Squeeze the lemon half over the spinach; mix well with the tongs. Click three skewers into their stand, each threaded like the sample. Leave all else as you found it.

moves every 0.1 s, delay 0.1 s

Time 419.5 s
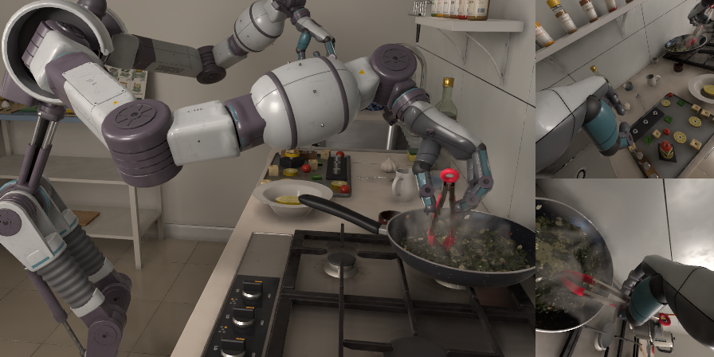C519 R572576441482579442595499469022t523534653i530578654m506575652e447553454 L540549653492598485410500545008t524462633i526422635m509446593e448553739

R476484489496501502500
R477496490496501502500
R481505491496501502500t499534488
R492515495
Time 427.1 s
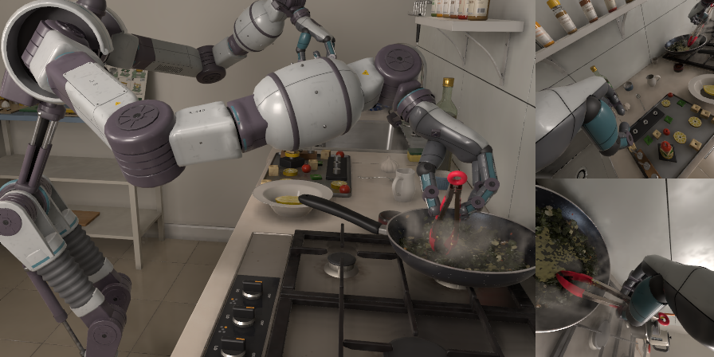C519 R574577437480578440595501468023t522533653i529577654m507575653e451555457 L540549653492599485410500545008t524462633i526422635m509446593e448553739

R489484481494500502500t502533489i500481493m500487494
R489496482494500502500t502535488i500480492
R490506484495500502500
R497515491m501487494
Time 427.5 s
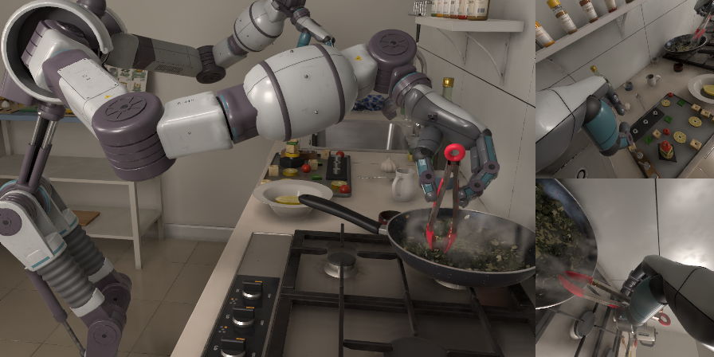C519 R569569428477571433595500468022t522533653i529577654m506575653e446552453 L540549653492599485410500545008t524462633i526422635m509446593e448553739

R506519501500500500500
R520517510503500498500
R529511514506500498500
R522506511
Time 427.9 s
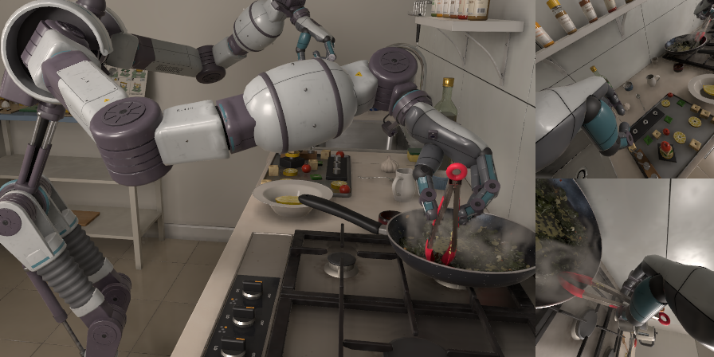C519 R573576429478572435595500468023t521533653i529576654m506575653e451555457 L540549653492599485410500545008t524462633i526422635m509446593e448553739

R508502505501500499500
hold
R498499498
Rt503532490i500483494
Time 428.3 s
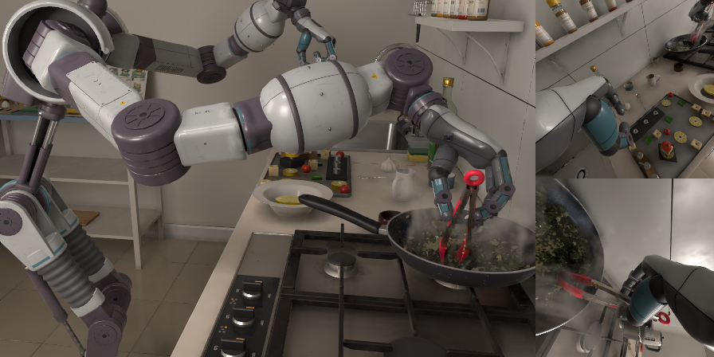C519 R577577431478574436595500468023t521533653i529576654m506575653e453556459 L540549653492599485410500545008t524462633i526422635m509446593e448553739

R501500500t502525493i500488496m500490495
R511501506502500499500t502524493
R525503512505500498500
R536505517507500498500t503528491i500486495m501489495e530498526
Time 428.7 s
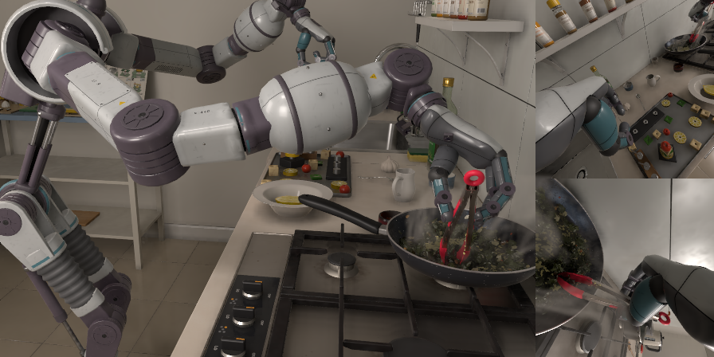C519 R580578432479576438595500468023t522532653i529576654m506575652e457556462 L540549653492599485410500545008t524462633i526422635m509446593e448553739

R539505518507500497500t503532490i500483494m501487494
R535496517506500497500t504535488i500481493m501486494
R528483514505500497500
R524479512504500497500
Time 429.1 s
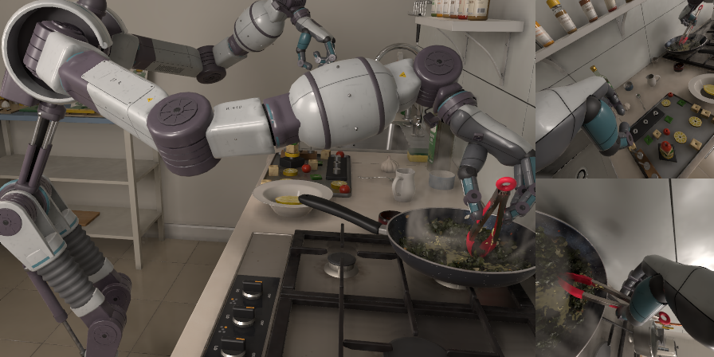C519 R594579439481582445595501468023t522533653i530576654m507575652e467555471 L540549653492599485410500545008t524462633i526422635m509446593e448553739

R522485511504499497500
R523498511504499498500
R523508510504500498500
R515516508
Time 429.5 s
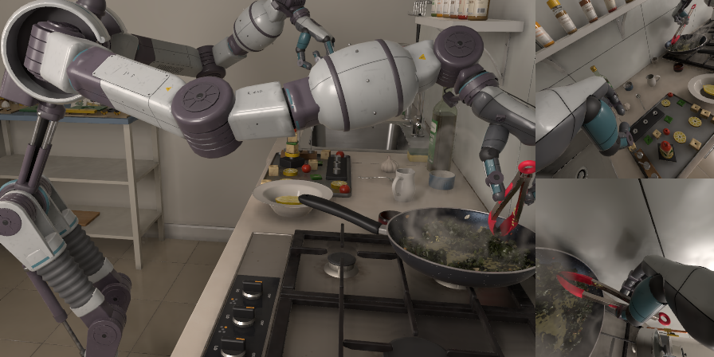C519 R605574444483586452595500468022t523533653i530576654m507575652e479548484 L540549653492599485410500545008t524462633i526422635m509446593e448553739

R501519503
R482516500499499500500
R465508499498499500500
R454501500497500501500e461517459
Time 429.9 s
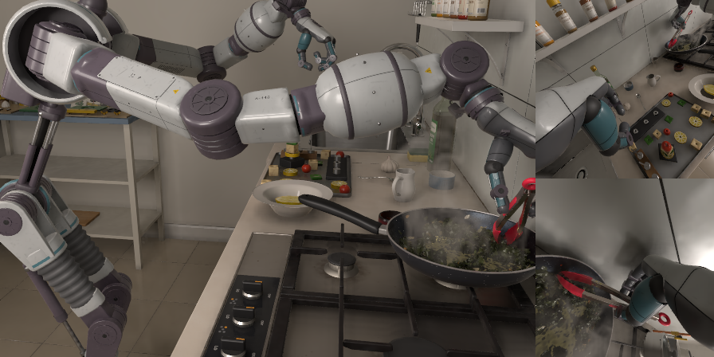C519 R603581446484586452595500469022t523533653i530576654m507574652e472555477 L540549653492598484410500545008t524462633i526422635m509446593e448553739

R451499500497501501500e460510459
R452498502497500502500
R453498502497500503500
R458489502498501502500
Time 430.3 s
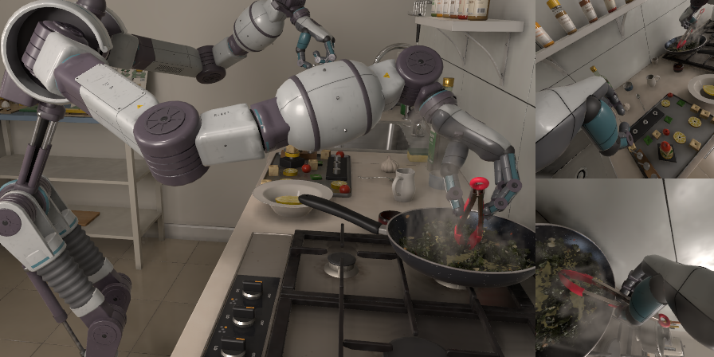C519 R583581446484583447595499469022t524533653i530576654m507574652e455559461 L540549653492598485410500545008t524462633i526422635m509446593e448553739

R463479501498501502500
R468475500
R470482501499501502500
R471493502499501502500
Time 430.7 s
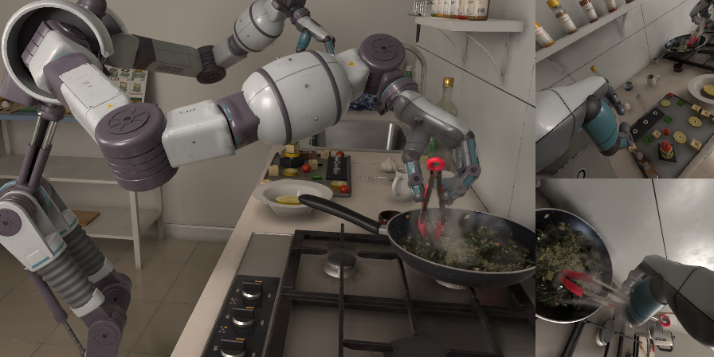C519 R568573446483581444595498469022t524533653i530576654m507574652e445555453 L540549653492598485410500545008t524462633i526422635m509446593e448553739

R472502502498501502500e479491485
R483511500
R497519497
R516519492500500501500
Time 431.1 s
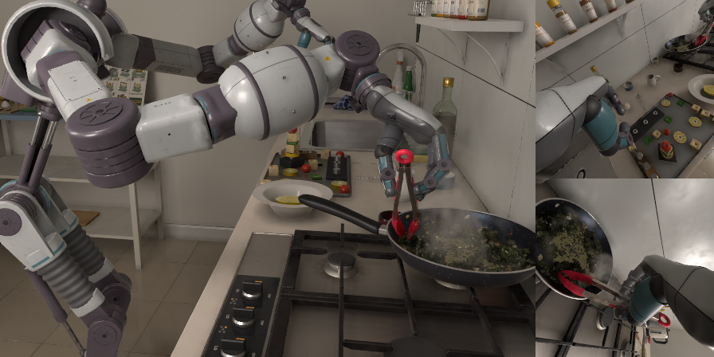C519 R558574446482580442595499468022t524532653i530576654m507574652e438554448 L540548653492599485410500545008t524462633i526422635m509446593e448553739

R533511486
R543504482499500501500
R545500480
R545498480498500500500
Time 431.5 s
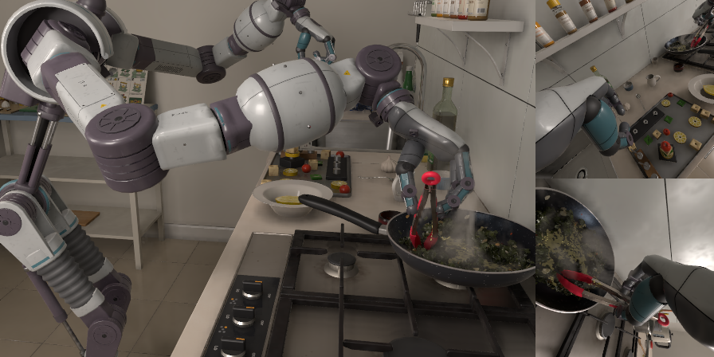C519 R572579440480579442595501468022t523533653i530576654m507575653e451557458 L540549653492599485410500545008t524462633i526422635m509446593e448553739

R544497480
R539490482497499499500
R533478484497499499500
R529475486
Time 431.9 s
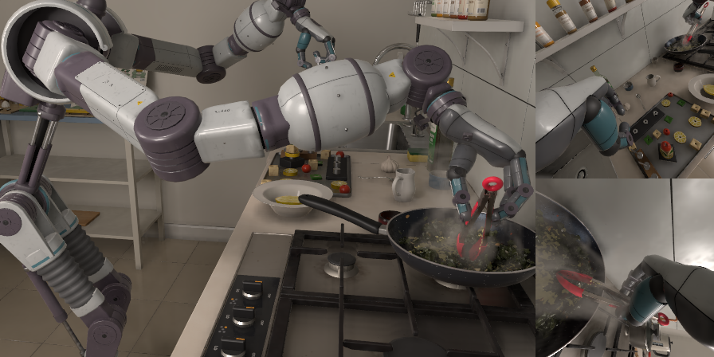C519 R589577432479578441595501468022t523533653i530576654m507575653e466554470 L540549653492599485410500545008t524462633i526422635m509446593e448553739

R528481488
R527493488498500499500
R526502488
R517511492
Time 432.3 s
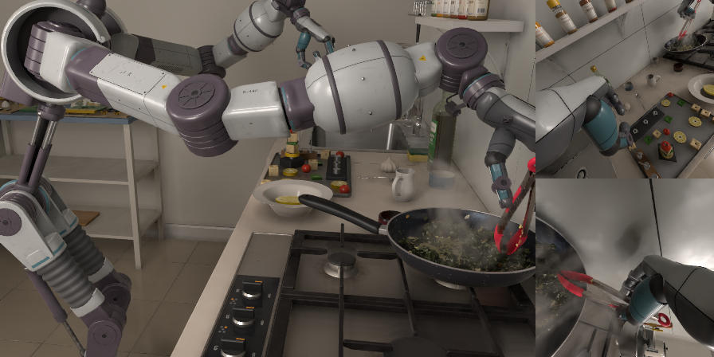C519 R599571428479577440595501467022t523533653i530576654m507574653e475547479 L540549653492599485410500545008t524462633i526422635m509446593e448553739

R505518500
R490519511501499499500e482519483
R478513523503499498500e472524470
R471507530505500498500
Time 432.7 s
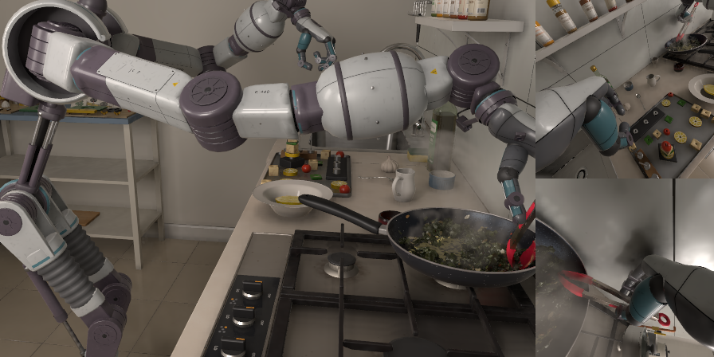C519 R601578429480578440595500468022t524533653i530576654m507574652e473551477 L540549653492598485410500545008t524462633i526422635m509446593e448553739

R469506534506500498500
R470504534507500499500
R471504534507500499500
R474496530506501499500
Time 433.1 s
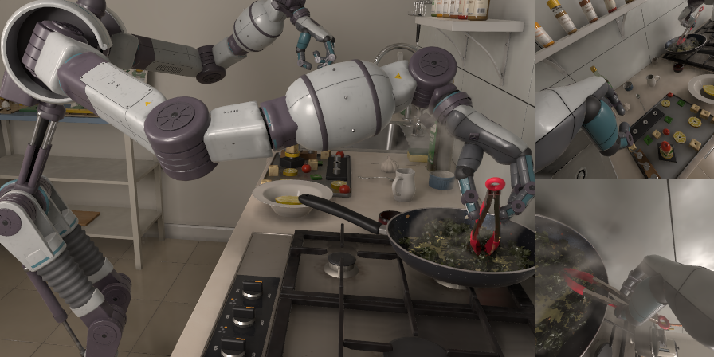C519 R590580441483582445595499469022t524532653i530577654m507574652e463558469 L540549653492599485410500545008t524462633i526422635m509446593e448553739

R478484525506501500500
R481480522505500500500
R482486522505500500500e492496492
R486493516
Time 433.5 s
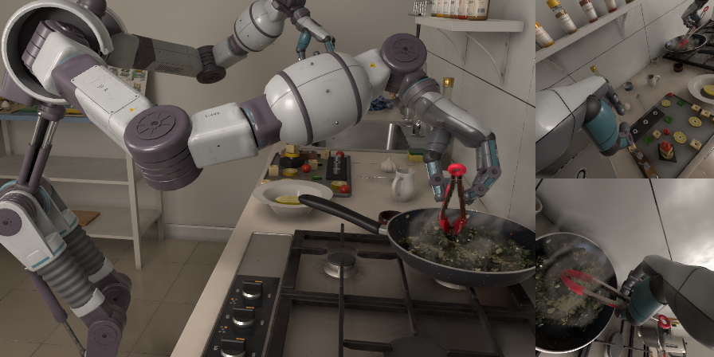C519 R580576454485586452595499469022t524532653i530576654m507574652e456559462 L540549653492599485410500545008t524462633i526422635m509446593e448553739

R493496507
hold
R501500500
hold
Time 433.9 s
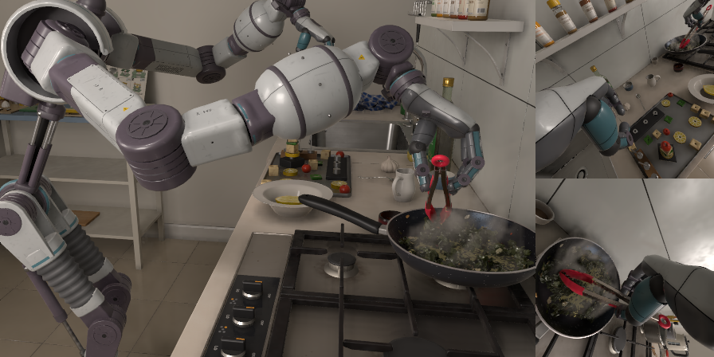C519 R577574457485587454595500468022t524532653i530576654m507574652e455559461 L540549653492599485410500545008t524462633i526422635m509446593e448553739

Rt500535488m500487493
hold
hold
R500499500
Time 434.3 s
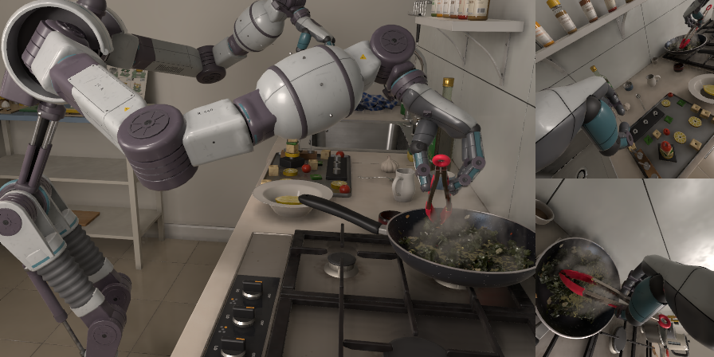C519 R577574457484587454595500468022t524532653i530576654m507574652e455559462 L540549653492599485410500545008t524462633i526422635m509446593e448553739

hold
hold
hold
hold
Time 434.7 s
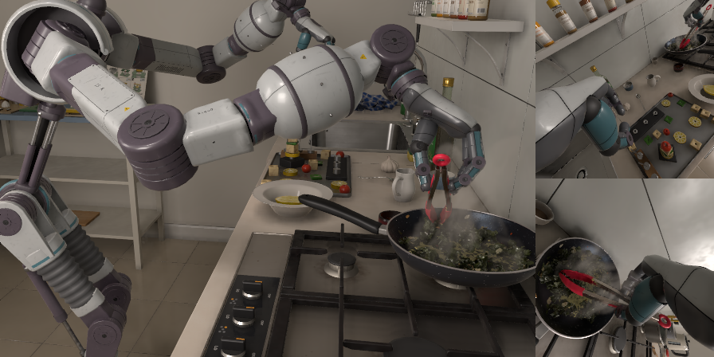C519 R577574457484587454595500468022t524532653i530576654m507574652e455559462 L540549653492599485410500545008t524462633i526422635m509446593e448553739

R499501502501500500500
R493505509502500499500
R488509515503500499500
R491515510
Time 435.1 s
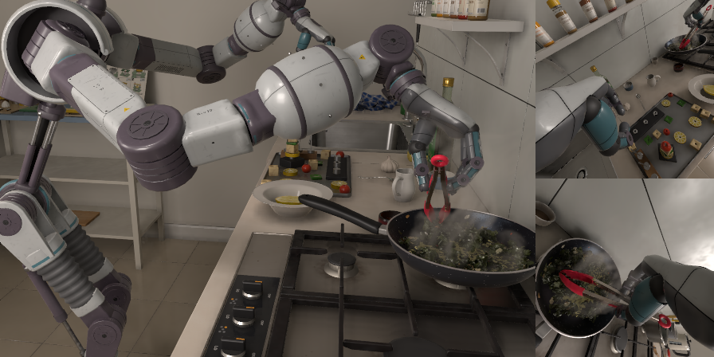C519 R575576460485588455595500468022t524532653i530576654m507574652e453560460 L540549653492599485410500545008t524462633i526422635m509446593e448553739

R499517499500500500500
R507513485497500501500
R513506476495500502500
R515500471495500502500
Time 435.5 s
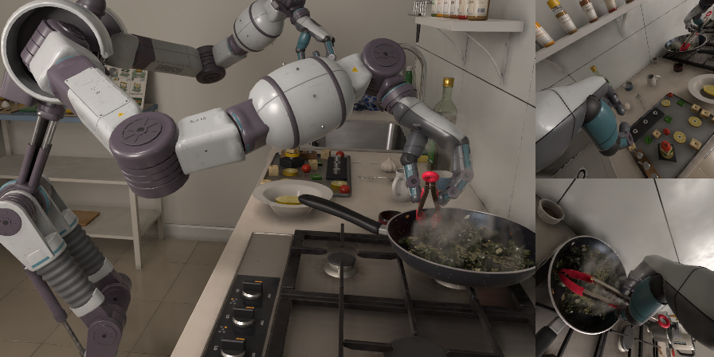C519 R575581458484587454595500468022t523532653i530576654m507574652e453561461 L540549653492599485410500545008t524462633i526422635m509446593e448553739

R513495473495500502500
R507483481495500501500
R500472492
R487476501e493490490
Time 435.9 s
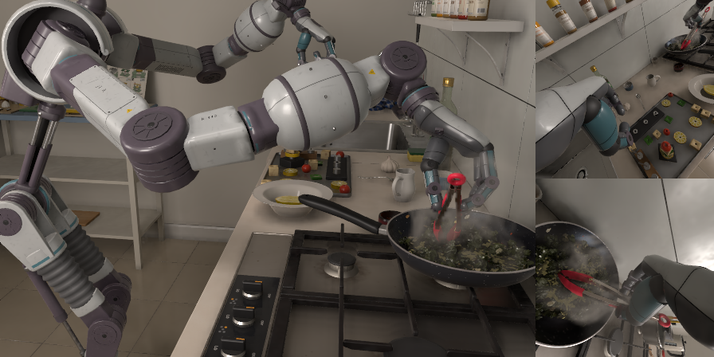C519 R580577448482584448595501468022t523532653i530576654m507574652e456558462 L540549653492599485410500545008t524462633i526422635m509446593e448553739

R477488507
R472497508
R471499508500500500500
R464502502498501501500
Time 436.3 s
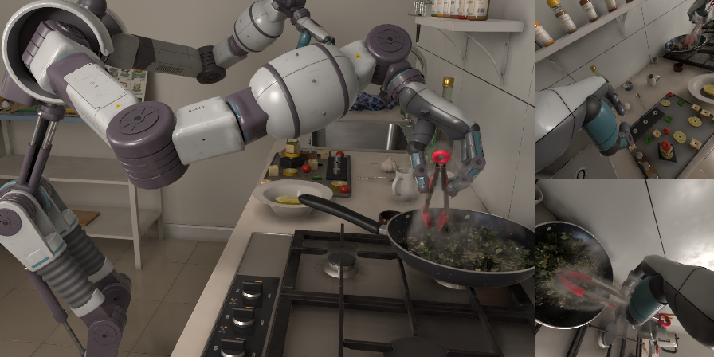C519 R571572450483583448595500469022t523532653i530576654m507574652e448557455 L540549653492599485410500545008t524462633i526422635m509446593e448553739

R461506498496500502500
R475512496
R496518496
R517517494
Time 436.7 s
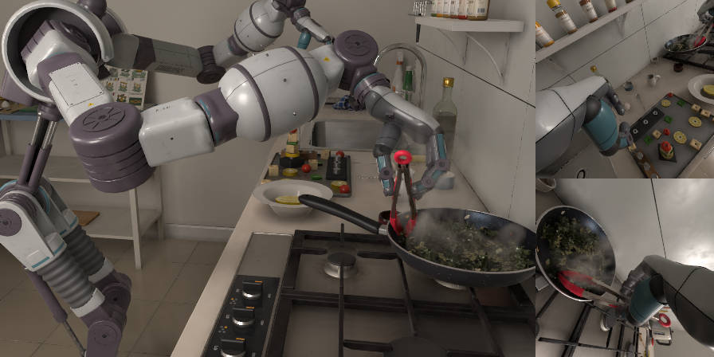C519 R559574450483581444595499469022t523532653i530576654m507574652e439555449 L540548653492598484411500545008t524462633i526422635m509446593e448553739

R531512490500501501500
R537505489e527504519
R534499488
R522484491
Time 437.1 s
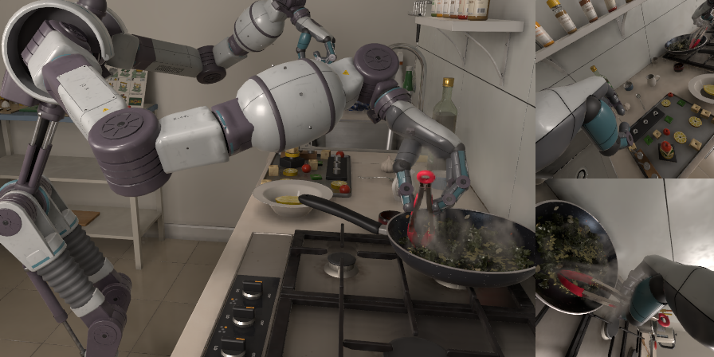C519 R569580446481581445595501468022t523532653i530576654m507574652e447558455 L540549653492599485410500545008t524462633i526422635m509446593e448553739

R506473493498500500500
R483473489495500500500
R466484482492499501500t500529491i499486495m500488494
R467495473491499502500t500528491
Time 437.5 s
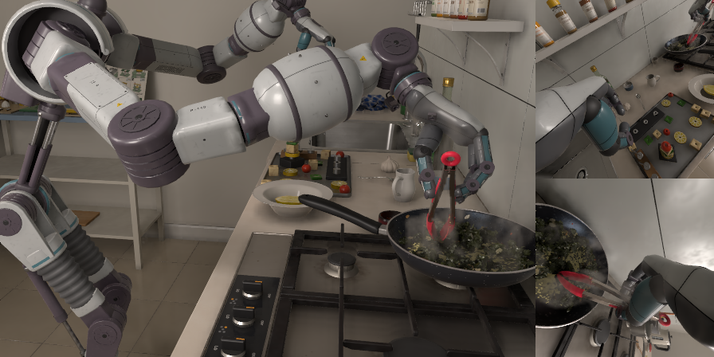C519 R570570441480578441595500468022t523532653i530576654m507574652e447555454 L540549653492598485410500545008t524462633i526422635m509446593e448553739

R478502470492500503500t501531490i499484494m500487494
R492511481t501535488i500481493m500486493
R503518496
R516518507502500500500e511506509
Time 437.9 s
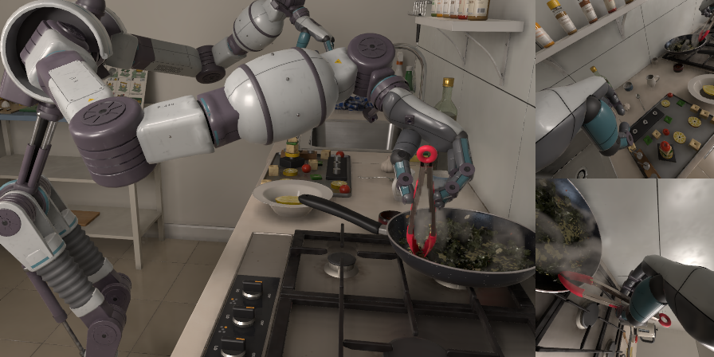C519 R562572431478572434595500468022t523532653i530576654m506574652e441554450 L540548653493599485410500545008t524462633i526422635m509446593e448553739

R525514511504500499500i499482493e521506515
R530509513505500498500
R528505512505500498500
R521488508
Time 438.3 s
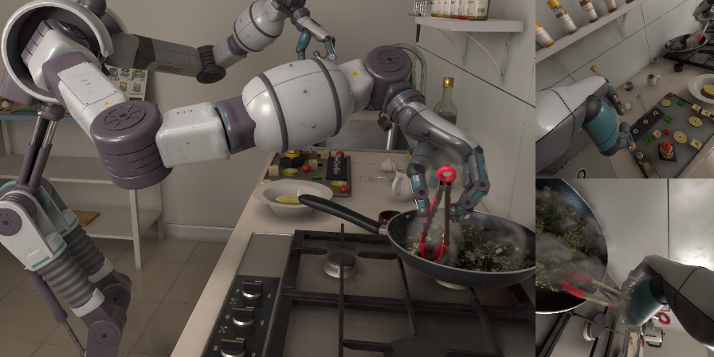C519 R573578436479576439595501468022t521533653i530576654m506575652e451557457 L540549653492599485410500545008t524462633i526422635m509446593e448553739

R511474500
R503474482496500501500
R501483466492500502500t502529491i499486495m500487494
R510495460491500502500t502528491m500488494
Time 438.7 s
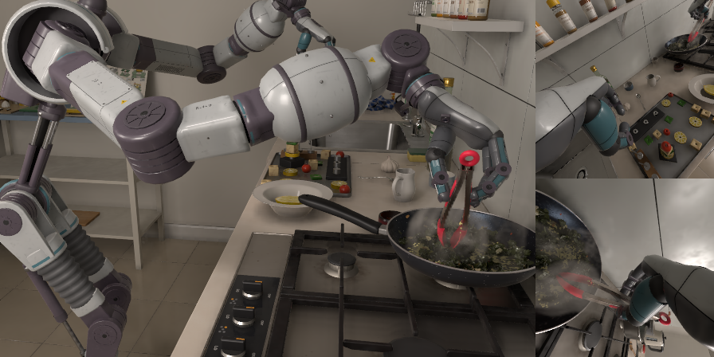C519 R577569432478575438595501468022t522533653i530576654m506575652e455554459 L540549653492599485410500545008t524462633i526422635m509446593e448553739

R519504464493500502500t503531490i500484495m501487494
R516512481t503535488i500481493m501486493
R507516498
R501516514502499498500
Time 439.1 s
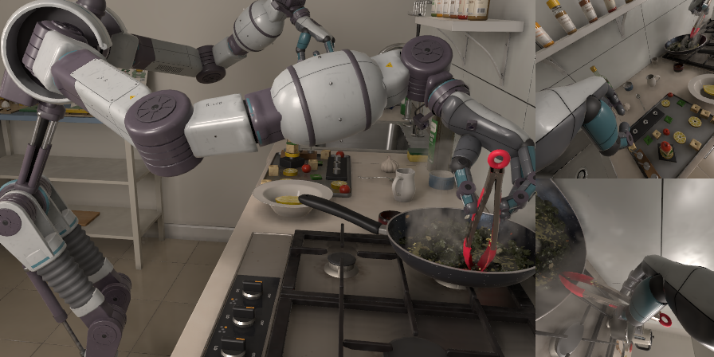C519 R582571420476570432595501467022t523533653i529577654m506574652e459553463 L540549653492599485410500545008t524462633i526422635m509446593e448553739

R500514523505499497500
R500511528507499497500e497505499
R502505527507500498500
R504491519505500499500
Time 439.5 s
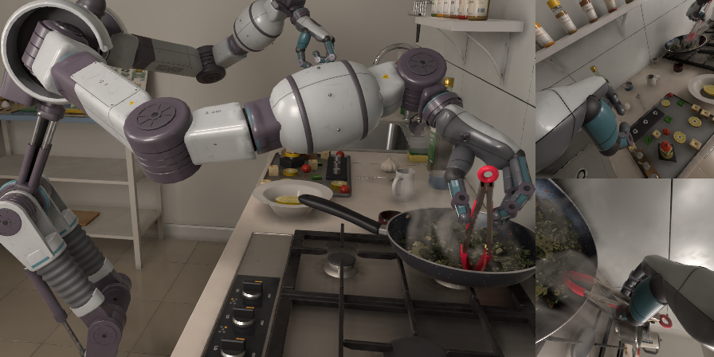C519 R582576429479575437595499468022t523533653i528577654m505573651e458556463 L540548653492599485411500545008t524462633i526422635m509446593e448553739

R508480508
R521476488499500500500
R535486475498500501500
R543498477
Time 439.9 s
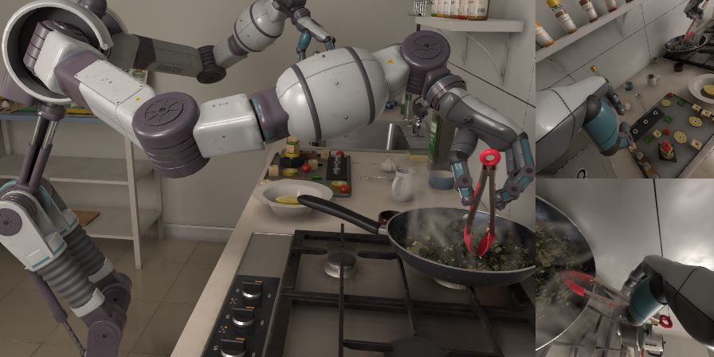C519 R589570429479576438595500468022t523533653i528577654m505573651e467551470 L540548653492599485410500545008t524462633i526422635m509446593e448553739

R544505486t500535488
R531506494
R513502499
R501499499
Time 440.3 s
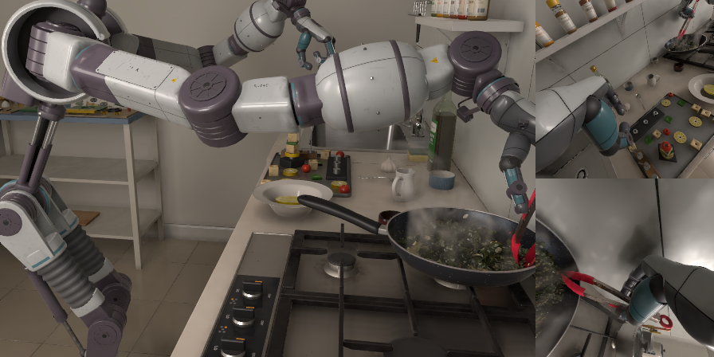C519 R603571424478576439595502468022t523533653i528577654m505574651e479544483 L540549653492599485410500545008t524462633i526422635m509446593e448553739

hold
hold
hold
hold
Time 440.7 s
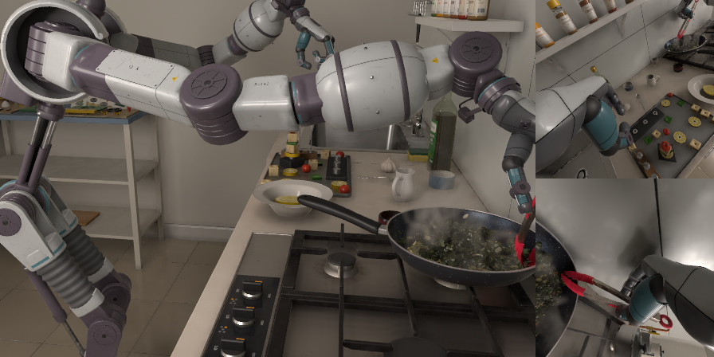C519 R603571423479575438595500469022t523533653i528577654m505574651e479544483 L540548653492599485410500545008t524462633i526422635m509446593e448553739

hold
hold
hold
hold
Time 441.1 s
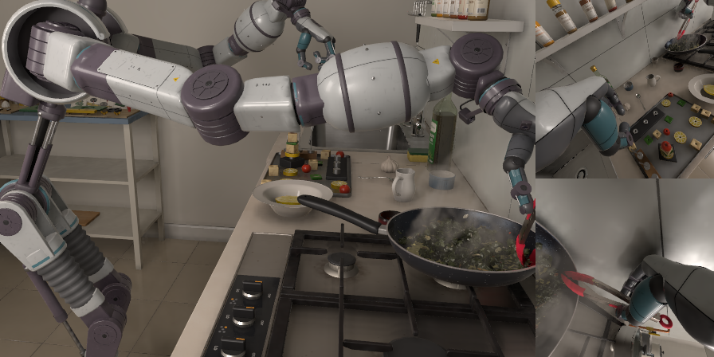C519 R604571424479575438595500469022t523533653i528577654m505574651e479544483 L540549653492599485410500545008t524462633i526422635m509446593e448553739

hold
R499509502
R495516504501500500500
R486518511502500499500t499535488m502488495
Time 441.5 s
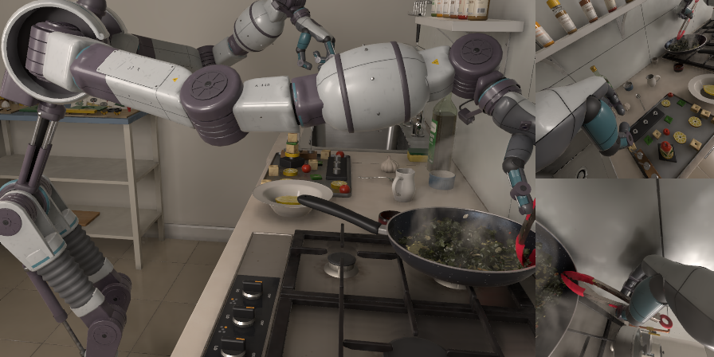C519 R604572424479575438595500469022t523533653i528577654m505574651e479545483 L540549653492599485410500545008t524462633i526422635m509446593e448553739

R477512517503501499500
R471508521503501499500e471518471
R472501522504500499500
R482487516
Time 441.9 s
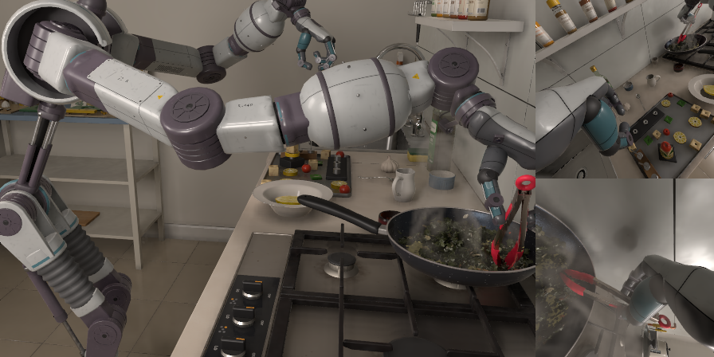C519 R594578432481578440595499468022t522533653i528577654m507574652e466555470 L540549653492599485410500545008t524462633i526422635m509446593e448553739

R497476509503501501500
R523479504504501500500
R543493504505500499500
R547506512506500499500
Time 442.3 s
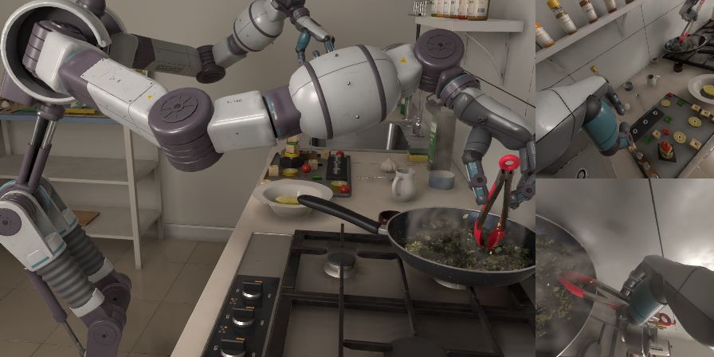C519 R597571435481581444595500468022t522533653i529577654m507574652e474550478 L539548653493599485410500545008t524462633i526422635m509446593e448553739

R538512518506500498500
R520516514
R501518505
R484517500499499500500t503537486i501481492m500492497
